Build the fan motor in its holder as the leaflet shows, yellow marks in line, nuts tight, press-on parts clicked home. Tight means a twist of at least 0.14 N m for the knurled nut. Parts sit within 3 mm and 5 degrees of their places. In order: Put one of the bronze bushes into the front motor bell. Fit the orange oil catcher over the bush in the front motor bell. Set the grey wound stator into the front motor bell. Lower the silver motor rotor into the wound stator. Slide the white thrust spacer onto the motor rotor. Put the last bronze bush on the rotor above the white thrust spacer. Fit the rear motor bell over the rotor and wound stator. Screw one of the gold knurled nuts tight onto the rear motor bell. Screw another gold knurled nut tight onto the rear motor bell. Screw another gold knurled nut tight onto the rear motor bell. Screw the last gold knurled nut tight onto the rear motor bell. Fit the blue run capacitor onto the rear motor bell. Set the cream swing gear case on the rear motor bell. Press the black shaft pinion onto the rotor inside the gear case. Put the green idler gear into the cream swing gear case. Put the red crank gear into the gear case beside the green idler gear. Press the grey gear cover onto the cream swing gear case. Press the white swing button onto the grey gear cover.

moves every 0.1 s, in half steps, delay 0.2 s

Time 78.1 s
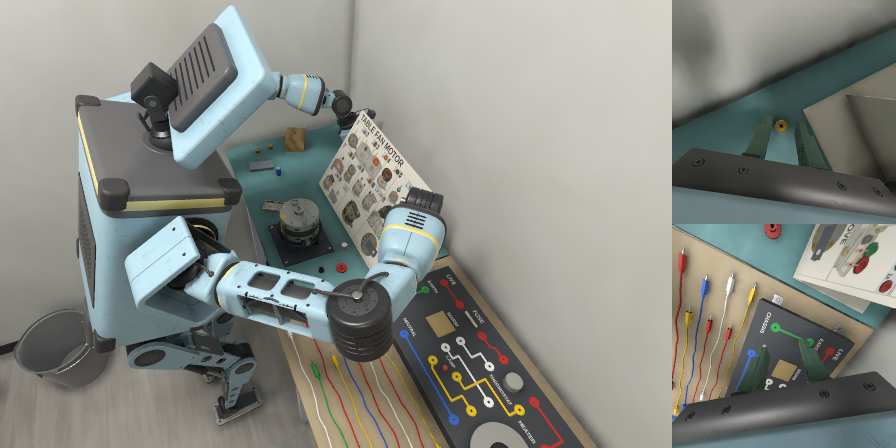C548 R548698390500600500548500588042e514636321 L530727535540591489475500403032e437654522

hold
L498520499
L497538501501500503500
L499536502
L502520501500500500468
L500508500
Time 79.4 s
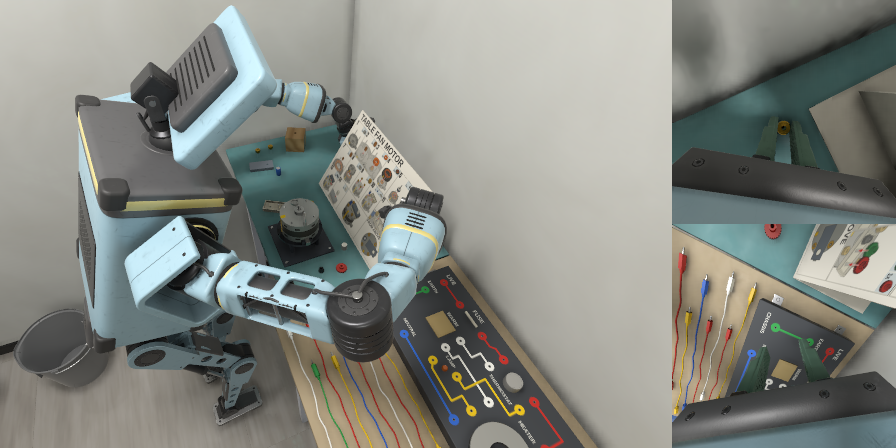C548 R548698390500600500548500588042e514636321 L529734535539592490475500403018e438659521

L482398491500524500500
L464394483500532500500e459428532
L440404477500534500500
L418426462500536500500
L407442445500536500500
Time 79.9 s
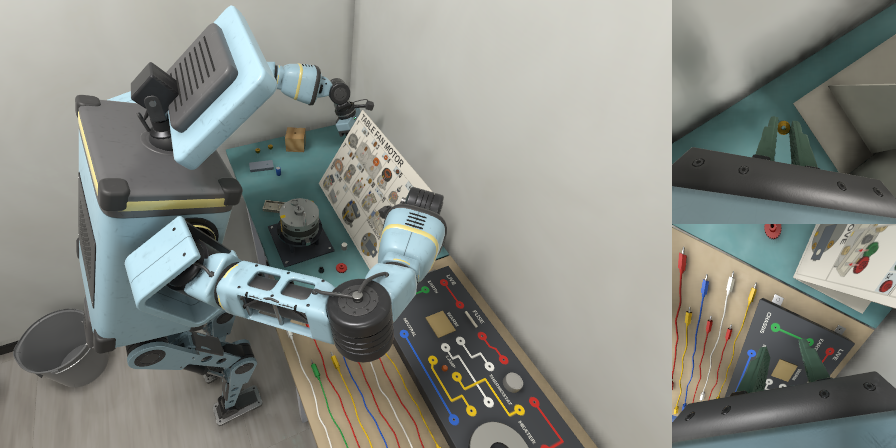C548 R548698390500600500548500588042e514636321 L524712532537591483456501410018e428642529

L404452430499536502500e421450536
L412462413499536502500e436456519
L423470400499536502500e451468512
L431482390499538502500e473480505
L439486385499538502500e486478497
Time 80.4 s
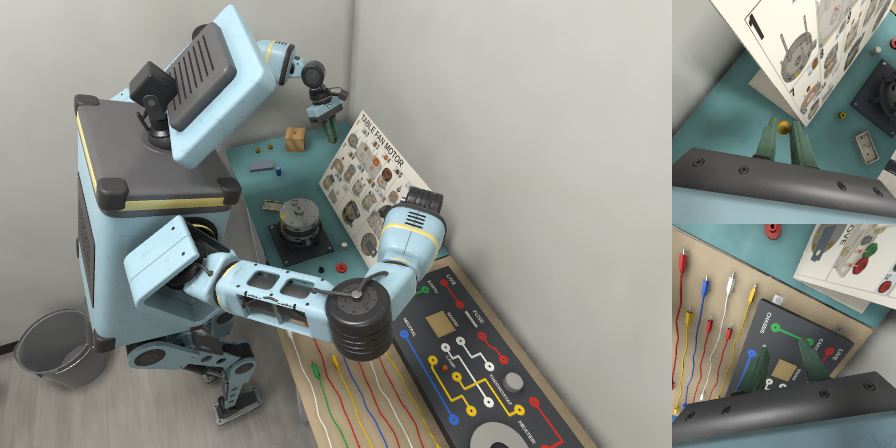C548 R548698390500600500548500588042e514636321 L500698514529591472429501430018e408629537

L444482382500536500500
L445484380499536502500
L449478382497538501500
L449476382497538501500e523474478
L448472384500536500500
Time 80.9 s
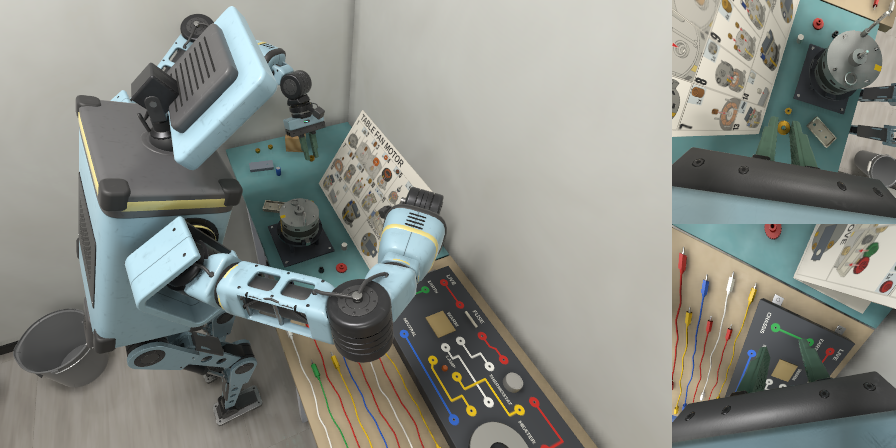C548 R548698390500600500548500588042e514636321 L484693482517592464409501459018e408624535

L451470387500534500500
L458478404499522502500
L466490422497510501500
L477518445
L486542467e523498483
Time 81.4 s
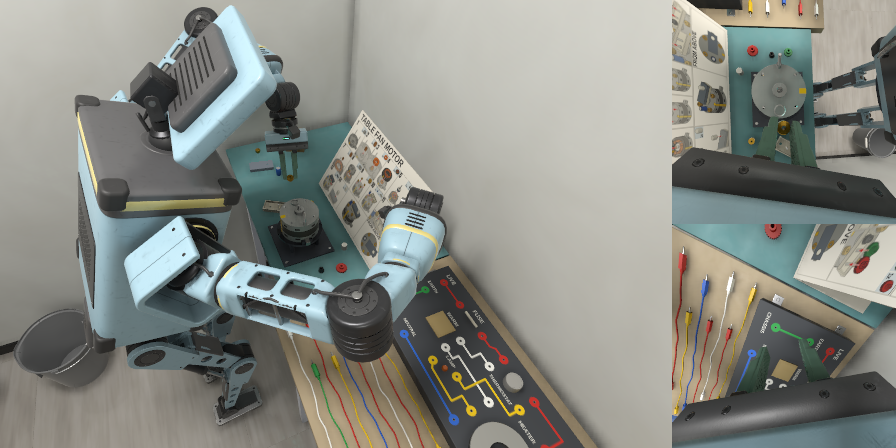C548 R548698390500600500548500588042e514636321 L471686453506592461401500485018e416617527

L494558487500500500500
L499560497
L500538500
L500512500
hold
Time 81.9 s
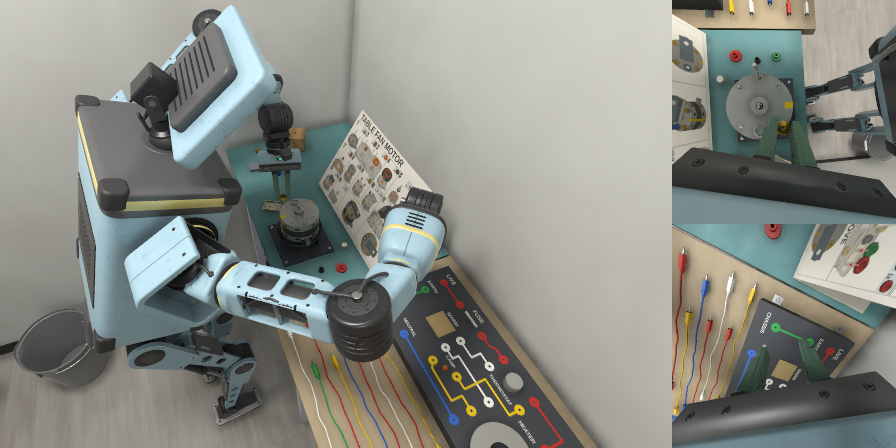C548 R548698390500600500548500588042e514636321 L469699446505591460401500486018e422619524

hold
L501508503
L502514505
L501516503
L500512500
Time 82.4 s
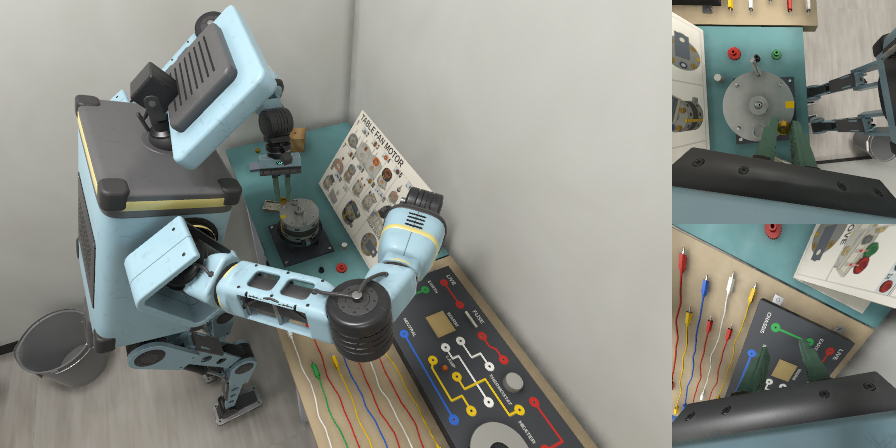C548 R548698390500600500548500588042e514636321 L469700447506591460401500486018e422620525

L500512500
L500510500
L501508503500500500500
L501506503
hold
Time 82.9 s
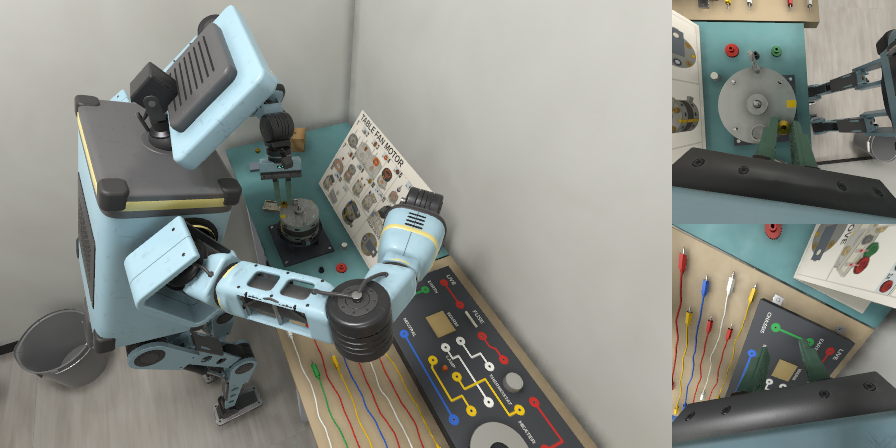C548 R548698390500600500548500588042e513636321 L469703447506591460401500486017e423621525

hold
L501506503500500500510
L501506503500500500509
hold
hold
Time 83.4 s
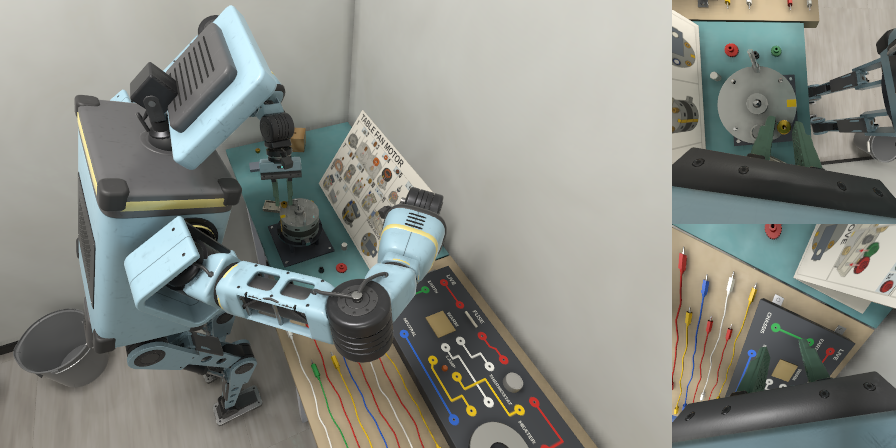C548 R548698390500600500548500588042e514636321 L469704447505591459401500486026e423622525

L500500500508500501500
L500500500522500504500
L500500500535500504500
L498500499543500505500e535436415
L497500501542500507500
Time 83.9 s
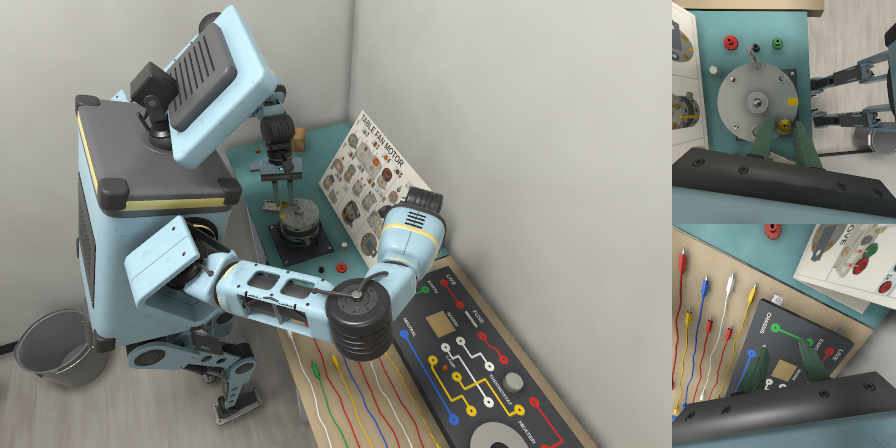C548 R548698390500600500548500588042e514636321 L469704447504596473401500487026e427615517

L499498502534498506500
L499498502522492504500
L499500502510482501500
L499502502502482501474
L500500500500490500500
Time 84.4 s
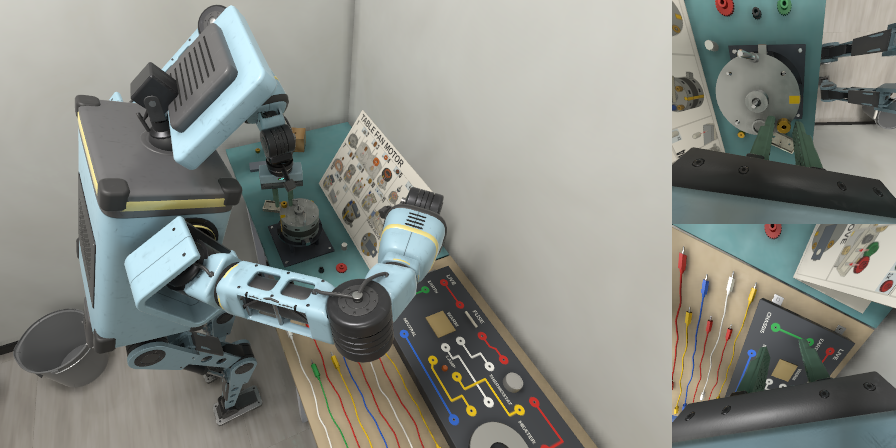C548 R548698390500600500548500588042e514636321 L469703447500600500402500480026e433606501

hold
hold
L500500500500526500500
L500498500500574500500e506522519
L500498500500606500500
